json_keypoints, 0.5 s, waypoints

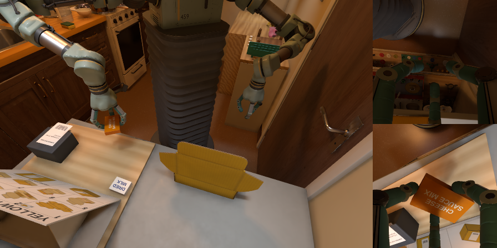R 247 -428 145, -1 0 -100, 99 -15 -1, 60, tips 0 -37 146, 34 19 146, -34 19 146. L 381 168 82, 0 0 -100, 14 99 0, 41, tips 0 29 146, 24 -14 147, -25 -15 147. Base. Camera 819 -387 649, -62 32 -72, 43 90 3
{"right": {"points": [248.3, -427.8, 264.7, 207.7, -421.6, 145.0, 287.1, -433.8, 144.4], "thumb": [0.0, -37.3, 146.2], "index": [33.5, 18.8, 146.2], "middle": [-33.8, 19.1, 146.1]}, "left": {"points": [380.8, 168.2, 202.5, 385.4, 198.7, 82.5, 376.5, 137.9, 82.4], "thumb": [0.0, 28.6, 146.4], "index": [24.5, -14.3, 146.8], "middle": [-25.3, -14.6, 146.8]}, "base": [0.0, 0.0, 0.000]}

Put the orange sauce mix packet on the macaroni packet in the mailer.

{"right": {"points": [321.4, -279.8, 265.7, 290.5, -267.4, 145.9, 351.1, -292.3, 145.6], "thumb": [0.0, -31.9, 145.0], "index": [24.4, 14.6, 143.8], "middle": [-24.7, 14.8, 143.7]}, "left": {"points": [380.6, 168.6, 202.6, 385.3, 199.1, 82.6, 376.4, 137.9, 82.6], "thumb": [0.0, 28.9, 146.4], "index": [24.7, -14.3, 146.8], "middle": [-25.8, -14.8, 146.7]}}
